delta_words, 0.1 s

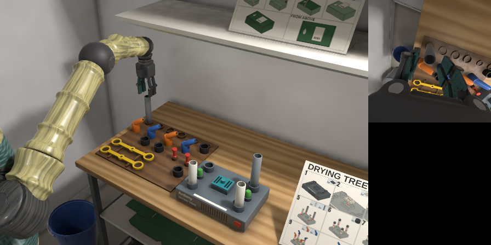R -186 789 1530, 0 100 0, 83 0 -56, 52. Camera 988, 0 54 84, 100 0 0

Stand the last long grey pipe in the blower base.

R right 1 down 21 near 1 tipaway 0
